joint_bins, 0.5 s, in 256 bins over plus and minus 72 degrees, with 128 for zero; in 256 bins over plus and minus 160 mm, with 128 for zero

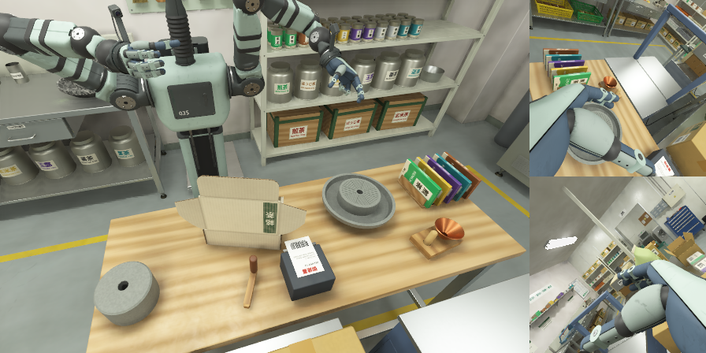R joints 161 44 58 127 17 32 58, 456 -20 578, 32 93 17, 94 -33 6, 81, tips 13 -10 103, 18 89 104, 3 90 105, -11 90 102. L joints 158 -8 -93 132 -77 -3 68, 376 432 408, 84 -41 -35, -27 -88 38, 81, tips 13 11 103, 20 -89 104, 5 -89 105, -9 -34 56. Torso joints 709. Base. Camera 1012 27 747, -71 19 -68, 25 97 0

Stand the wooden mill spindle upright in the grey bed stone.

128 128 128 128 128 128 128 255 128 128 128 128 128 128 128 128 128 128 128 128 128 128 128 128 128 128 128 255 128 128 128 128 128 128 128 128 128 128 128 128 128 186 144 156
